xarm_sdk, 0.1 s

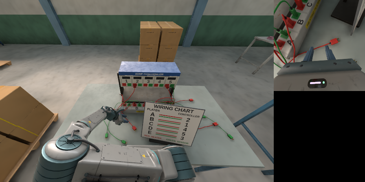R 374 246 73, 24 -54 -81, -91 -41 0, 40. Base. Camera 5 152 766, 71 1 -70, 1 -100 0
arm.set_servo_cartesian([374.3, 245.9, 73.5, -179.9, -36.2, -66.0])
arm.set_gripper_position(311)
base.move(0.0, 0.0, 0.0)

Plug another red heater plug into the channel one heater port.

arm.set_servo_cartesian([373.4, 244.4, 75.6, -179.4, -35.9, -67.5])
base.move(-0.1, 0.0, 0.0)
